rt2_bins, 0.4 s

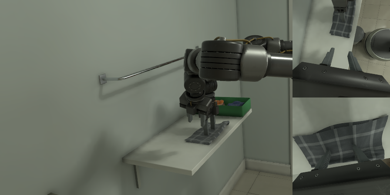R 597 24 838, 0 0 -100, 0 -100 0, 68. L 553 237 955, 23 -42 -88, -97 0 -26, 43. Base. Camera 41 1253 1339, 57 -79 -23, -82 -56 -12

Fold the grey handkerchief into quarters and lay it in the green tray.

0 128 128 125 128 128 128 97 128 128 128 128 128 128 155 128 128 128
